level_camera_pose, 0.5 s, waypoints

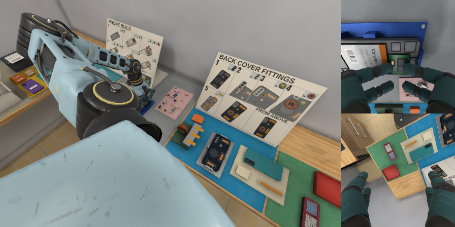R 505 293 49, 0 100 0, -53 0 85, 112, tips 19 -66 131, 19 66 131, -19 66 131, -19 -66 131. L -136 597 490, 18 97 -13, 57 0 82, 13, tips 19 14 109, 19 -15 109, -19 -15 109, -19 15 109. Base. Head 58 55. Camera 624, 0 82 57, 100 0 0
R626573262500600500447500585112t500500500i500500500m500500500r500500500 L466649373518597487557500582013t500500500i500500500m500500500r500500500 B500500500 E500500

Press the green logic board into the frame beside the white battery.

L466652372519597487556500583015t500501501
